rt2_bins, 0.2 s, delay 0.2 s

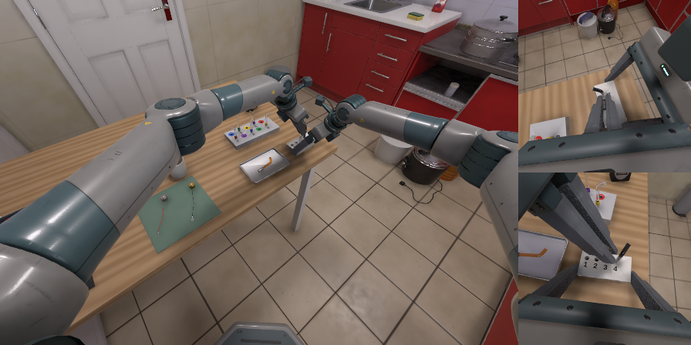R 806 -155 21, 37 34 -86, 67 -74 -1, 120. L 828 -134 71, 27 -42 -86, -84 -55 0, 7. Camera 135 2 610, 66 3 -75, 4 -100 0

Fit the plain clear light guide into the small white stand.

0 128 128 128 128 128 128 44 127 128 124 128 128 128 255
